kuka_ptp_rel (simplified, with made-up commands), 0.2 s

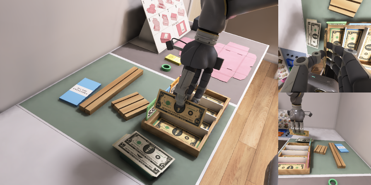R joints 12 1 -8 120 -1 77 44, 448 -52 161, 4 32 -95, -9 -94 -33, 0, tips 0 -10 174, 30 11 178, 0 12 178, -30 11 178. Torso joints 599. Camera 330 522 602, 33 -73 -60, -87 -48 10

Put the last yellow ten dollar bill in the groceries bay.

PTP_REL {A1 0.91, A2 2.73, A3 -0.88, A4 2.69, A5 3.18, A6 -5.41, A7 -2.97}
